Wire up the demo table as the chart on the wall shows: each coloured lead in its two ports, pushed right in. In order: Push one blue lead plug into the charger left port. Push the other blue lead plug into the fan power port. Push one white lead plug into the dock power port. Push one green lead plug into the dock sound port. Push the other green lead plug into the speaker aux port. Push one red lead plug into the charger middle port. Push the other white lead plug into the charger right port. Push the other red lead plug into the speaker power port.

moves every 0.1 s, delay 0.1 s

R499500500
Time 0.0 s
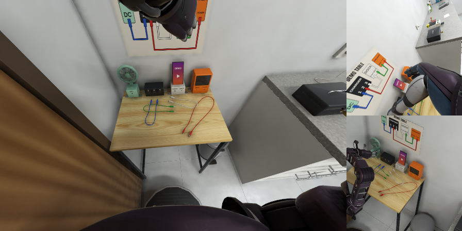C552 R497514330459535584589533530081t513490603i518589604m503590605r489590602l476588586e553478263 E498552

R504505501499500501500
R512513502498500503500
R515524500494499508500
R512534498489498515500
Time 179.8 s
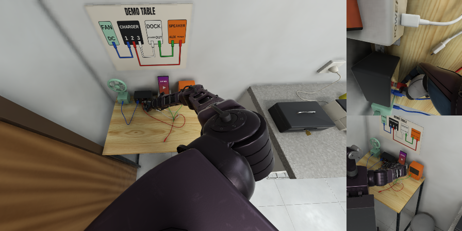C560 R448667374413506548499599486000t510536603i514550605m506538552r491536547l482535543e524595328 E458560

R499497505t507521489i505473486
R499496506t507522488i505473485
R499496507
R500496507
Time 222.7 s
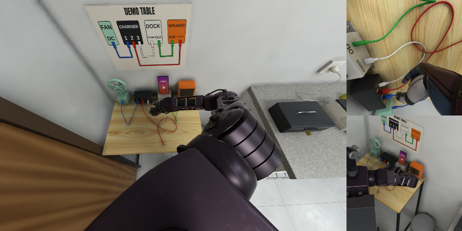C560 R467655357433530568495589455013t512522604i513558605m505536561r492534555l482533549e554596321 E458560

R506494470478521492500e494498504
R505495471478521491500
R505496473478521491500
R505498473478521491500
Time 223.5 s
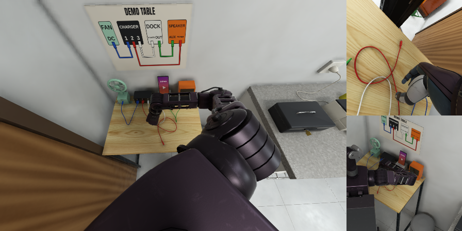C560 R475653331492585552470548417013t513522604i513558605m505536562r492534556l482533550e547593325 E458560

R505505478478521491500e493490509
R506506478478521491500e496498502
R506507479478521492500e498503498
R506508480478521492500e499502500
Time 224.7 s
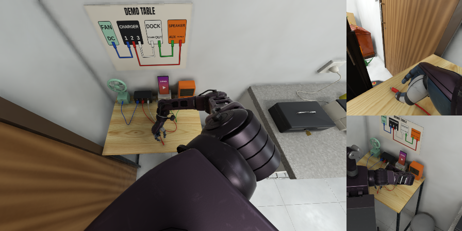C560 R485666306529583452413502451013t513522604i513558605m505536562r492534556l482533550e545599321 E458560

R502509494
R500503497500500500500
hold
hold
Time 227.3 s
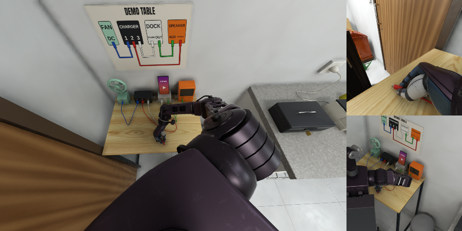C560 R485674304529581449412502452000t513530604i514545605m505537561r492534554l482533549e542602319 E458560

Rt502515494i502484493m500500497r500500498l501501498
Ri500484493r500500498
Rt504514495m500500497r500500498l500500498
hold
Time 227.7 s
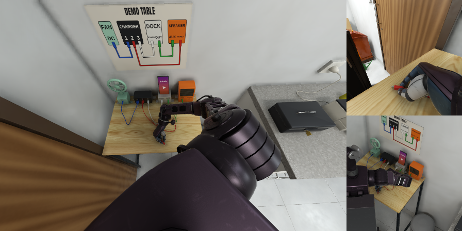C560 R485674304529581449412502452000t511531604i514545605m505537557r492534552l483534547e542602319 E458560

Rm500500497r500500498l500500498
hold
hold
Rt501508497i501492497
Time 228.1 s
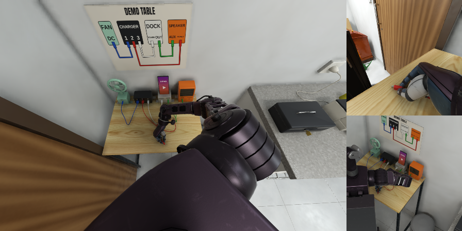C560 R485674304529581449412502452000t512531604i514545605m505537554r492534550l482534545e542602319 E458560

Rt500501500i500501500m500500501r500500501l500500501
Rt500498500i500502500
Rt500496500i499504500
Rt500494500i499507500m500500502r500500502l500500501
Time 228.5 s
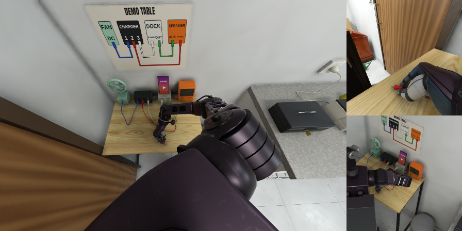C560 R485674304529581449412502452000t512530604i514547606m505537555r492533550l482534545e542602319 E458560

Rt501494500m500499503r500500503l500500501
Rt501498500m500498503l500500502
Rm500499503r500501503l500500502
Rm500500502r500500502l500500502
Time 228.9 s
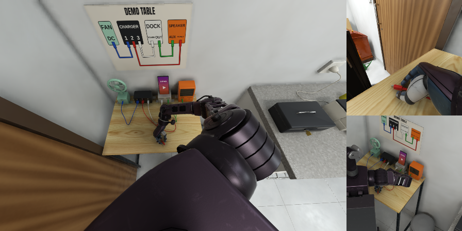C560 R485674304529581449412502452007t513525604i513553606m505535559r492534554l482534548e542602319 E458560

Rm500500502l500499502
Rm500500502l500499502
R500500500r499500501
R500501500m500501501
Rm500501501
hold
R500501499
Ri500500499
hold
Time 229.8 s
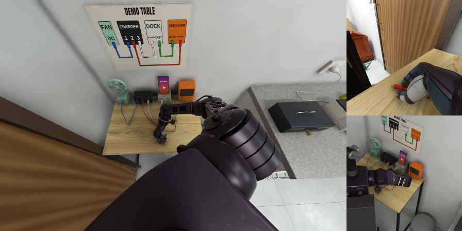C560 R485674304529581449412502452008t513525604i513554605m505536562r491534556l482533550e542603319 E458560

hold
R500501499
Rt500506499i500494499m500500499r500500499l501500499
R500501499500498500500t501513496i502488496m500500497r500500497l501500498
R500500499500495500500t501516495i502485495
R499499498500493500500m500500497l501500498
R499499498500492500500t500503499i500496499m500500497r500500498l501500498
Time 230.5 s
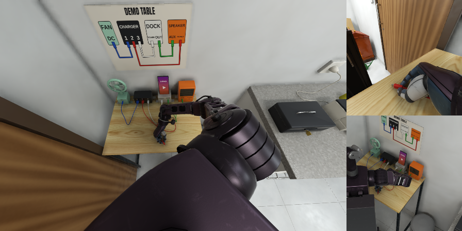C560 R485674304532581451415502448000t513532602i514547603m505536559r491533553l482533548e540603319 E458560

R499499499500493500500t500499500i500500501r500500498
Rm500500497r500500498l500500498
Rt500502500i500498500r500500498
R500500499r500501498l500501499
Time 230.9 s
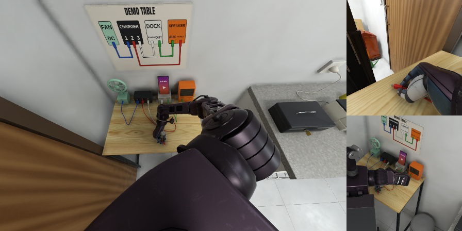C560 R486674304535581453419502442000t513530603i514548604m506537556r492533551l482533546e538603319 E458560

Rm500501499l500501499
Rt500504499i500497499
Rr500501499l500501499
hold
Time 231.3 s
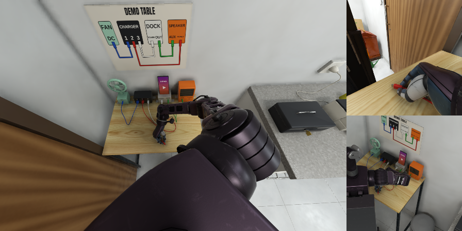C560 R486674304535581453419502442000t513531603i514548604m506537555r492534550l482534545e538603319 E458560

Rr500501499
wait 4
R510494500i501496499
R521488501501499500500
R534483503506495502500
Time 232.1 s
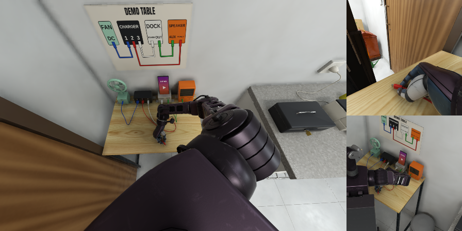C560 R489672304536581454419502441000t513531603i514547604m506537555r492535549l482534544e543601320 E458560

R541479504511489504500t501505499i501494498m500500499r500501499
R542478506515484506500t501507498i501493497l500500499
R538481507517482507500t501509497i501491496m500500498l500501499
R523488504511488504500t501510496i501490496
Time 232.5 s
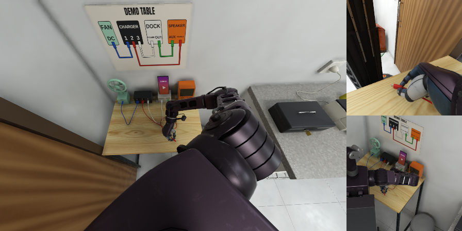C560 R503665307536589471428507431000t513531603i514547604m506538554r492536548l482534544e556591323 E458560

R507495501504495501500t502512496i502489496r500500499
R499499500500499500500t501510497i501491497
Rt501505499i501495499
Rt500503499i500497499
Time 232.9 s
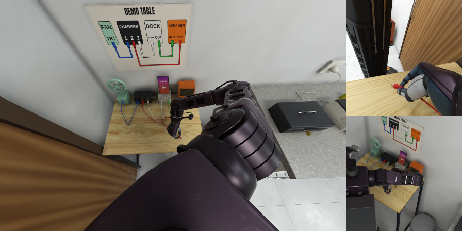C560 R509662309535593485436512424000t513532603i514547604m506538553r492536547l482535543e562586323 E458560

Rm500500501r500500501
Rt501505499i501494498
Rl501499501
Re503508492
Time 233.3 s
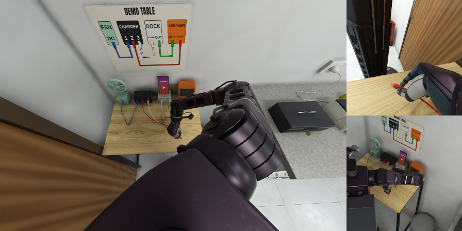C560 R509662309535592484436511424000t513531604i514547605m506537553r492536548l482535543e562586324 E458560

Re505513487
Re505514487
Re504514487
R504498501504497501500e508510487
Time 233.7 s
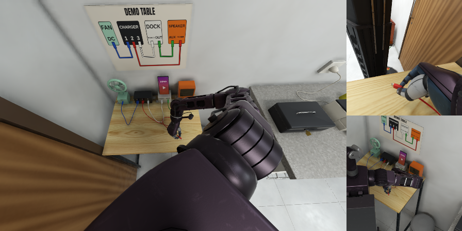C560 R509662309535592484436511424000t514531604i514547605m506537554r492536548l482534544e563590319 E458560

R515494505511489504500e518494492
R524491508518482507500t500507498i501493498
R526491509521479508500
R523492510521478508500t500506498i501494498
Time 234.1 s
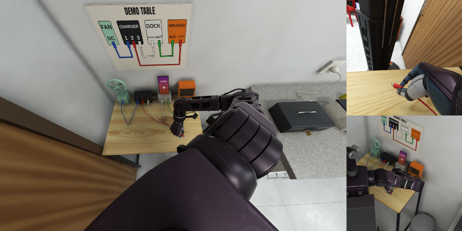C560 R515660312530595503446520418000t514531604i514547605m506537554r492536548l482534544e570588316 E458560

R520494510520479507500
R519495511520479507500t501506498
R518497512521479508500
R517498513521479508500
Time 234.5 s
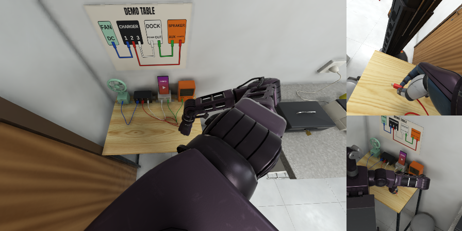C560 R525657319509589544473544415000t513531604i514547605m506537554r492536548l482534544e580571317 E458560

R515498514521479508500
R512499513518481507500
R508500508512487505500t501508497i501493497
R504500505507492503500t501506498i501494498
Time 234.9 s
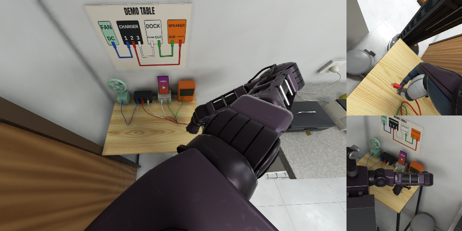C560 R530656325484574566490565425000t514531604i514547605m506537554r492536548l482534544e583561318 E458560

R502500504505495502500
R502500504505495502500
R500501503505495502500e504500496
R501501503505495502500e508504490
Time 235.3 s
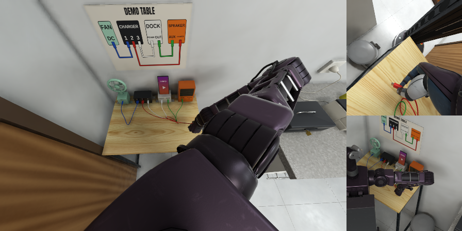C560 R531656327477568569493570429000t514531604i514547605m506538554r492536548l482534544e583559318 E458560

R502501503505496502500e512506485
R503500503505495502500e514507481
R505501509509491503500e521513467
R508503517516485506500e527520450
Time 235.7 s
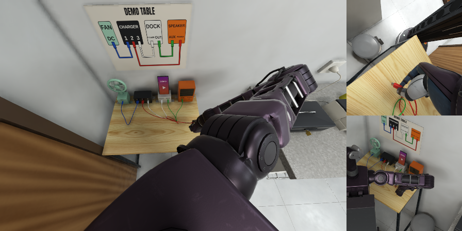C560 R532656329467561572497575434000t514531604i514547605m506538554r492536548l482534544e590564308 E458560

R511504522521481507500t500507498i501492497e523522448
R511505525522479508500t500509497i501491496r500500499l500501499e513520461
R508507530522478508500t501511496i502489495m500500499e503518479
R505510536522478508500t501513495i502488495
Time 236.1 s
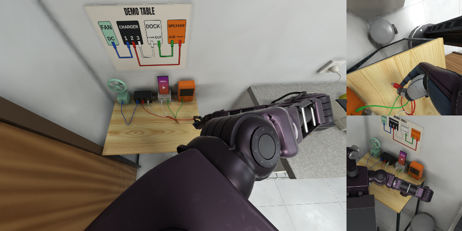C560 R535658339441535573503591459000t513531604i514546604m506538554r492536548l482535543e596572293 E458560

R501513541520480508500t501514495i502487495
R497515547518482508500t501515494i502486494e476522530
R497511542514486506500e475518530
R499504524508493502500t502514495e485509517
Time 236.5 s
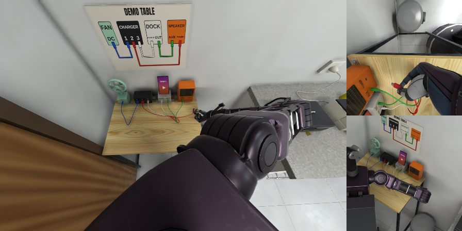C560 R536662357420507559499599487000t513532604i514546605m506538553r492536547l482535543e587581302 E458560

hold
R499499498t501512496i502488495
Rt501507498i502493497
Rt501505498i501495498
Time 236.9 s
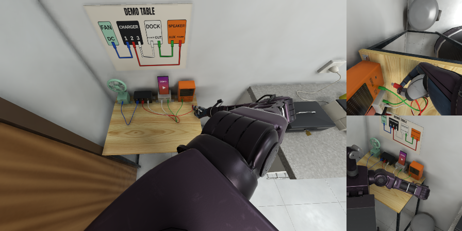C560 R536663360417504556499600491000t513532604i514546605m506538553r492536547l482535543e586581303 E458560

Rm500500501
R498500501
Rr500500501l500499501
hold
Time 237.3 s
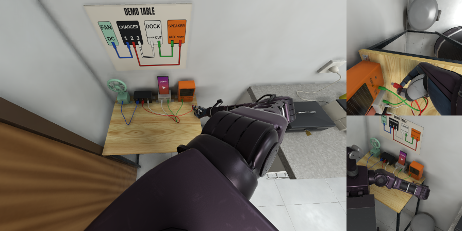C560 R535663360418505556499600491000t514531604i514547605m506537553r492536547l482535543e586581303 E458560

hold
R496505510502495500500
R493509520503490501500
R492510524504489501500t500507498i501493498
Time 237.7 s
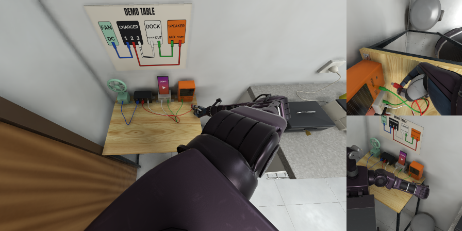C560 R534665363415503552499600492000t514531604i514547605m506537554r492536548l482534544e584583305 E458560

R494508523504489501500r499500499l500501499
R496505518503491500500
R497502515502493500500
R497501509
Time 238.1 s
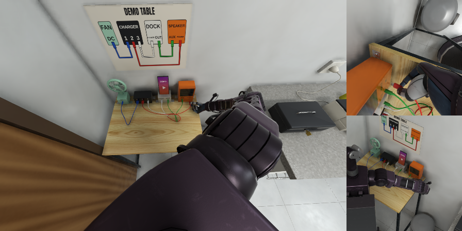C560 R532668372408499538498600497000t513531604i514546605m506538554r491536547l481535543e570590315 E458560

R498499506501499499500
R499500502
R499499500500500500500
hold
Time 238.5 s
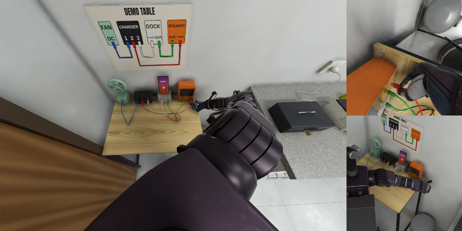C560 R532668374407499537498600498000t513531604i514546605m506538554r491536547l481535543e567591316 E458560

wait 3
R500499499
hold
R500499498
hold
hold
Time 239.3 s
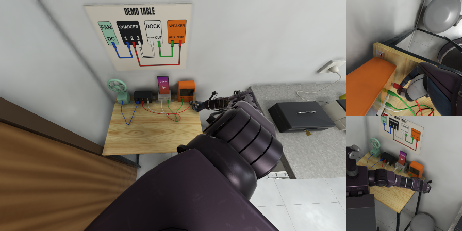C560 R532668373407499537498600498000t513531604i514546605m506538554r491536547l481535543e568591316 E458560

hold
R499500500500501500500
R499500501500502500500
R499500501e497500503
R500499500500501500500e497499504
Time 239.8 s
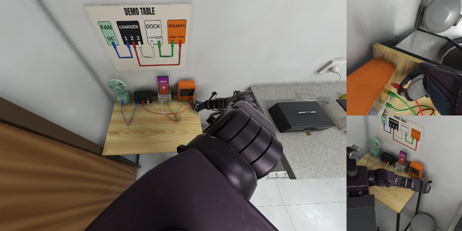C560 R532668374408499539498600497000t513531604i514546605m506538554r491536547l481535543e567591316 E458560

hold
Rt501506498
R499500499
hold
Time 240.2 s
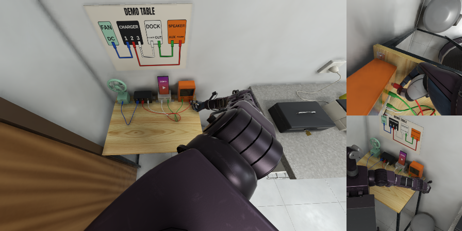C560 R532668374408499539498600498000t514531604i514546605m506538554r491536547l481535543e567590317 E458560

hold
R499499500
R499499501
R498499502
R498498502
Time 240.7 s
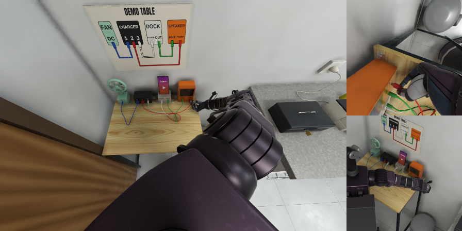C560 R532668375408499539498600497000t514531604i514546605m506538554r491536547l481535543e567591317 E458560

R499498502e495499504
R499498503t501508498i501493497e495499504
Rt502509497i502491496m500500499e497500502
R499499501t503511496i502489495
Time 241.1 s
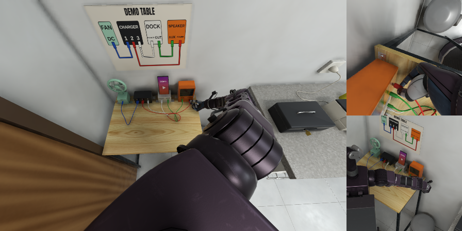C560 R532668376408499539498600497000t513531604i514546605m506538554r491536547l481535543e565590318 E458560

Rt503513496i502488495
Rt503514495i502486494
Rt503517493i503483492
R498498502t504518493
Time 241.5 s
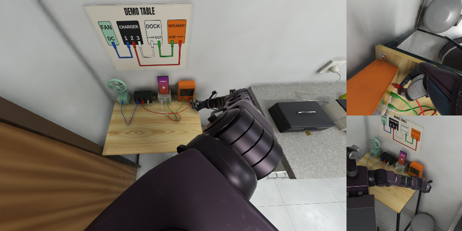C560 R532668376408499539498600497000t513532604i514546604m506538553r491536547l481535543e565590318 E458560

R498498503i504482491
R499498504r500501499
R499498505
hold
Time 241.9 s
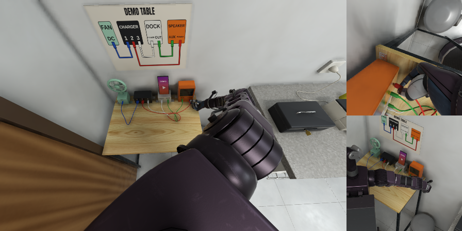C560 R532668376408499539498600497000t512532604i514546604m506537553r491536547l481535543e565591319 E458560

hold
R497498505t505520491i504479490e495499504
R497498506t506522489i505477488e493500505
R497497507t506523489
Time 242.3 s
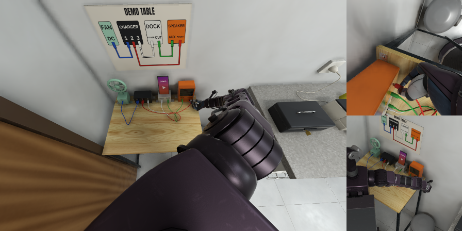C560 R532667377408500539498600497000t512533604i514546605m506537553r491536547l481535543e563590320 E458560

R497497507i505476487
hold
hold
hold
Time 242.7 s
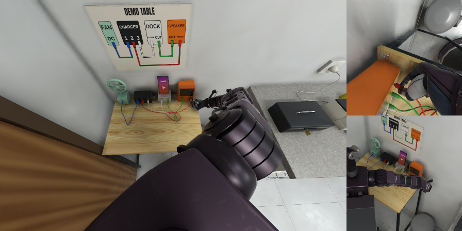C560 R532667378408500539498600497000t512533603i514547605m506537553r491536547l481535543e563591320 E458560

R496498507t507525487i506474484
R496498508i506473484
R496497508
R496497507
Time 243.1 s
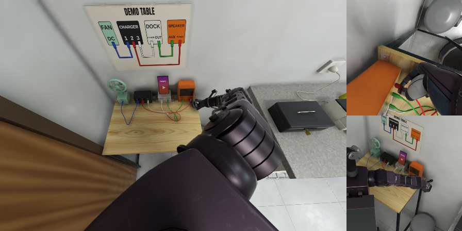C560 R532667378408500539498600497000t512533603i514546605m506537553r491536547l481535543e562591320 E458560

R497497507e494500504
hold
hold
hold
